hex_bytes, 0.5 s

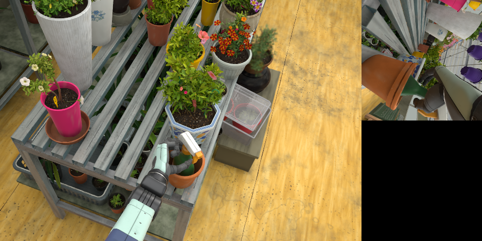R 87 895 525, 82 30 48, -50 -1 87, 41, tips 15 18 124, 23 75 126, 6 75 125, -10 41 61, -21 40 56. Camera 1053, 7 81 58, 100 -8 0

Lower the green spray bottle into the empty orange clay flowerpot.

83D7F873E8008008008518037E380080082480080082B80180180181E7FD80380D
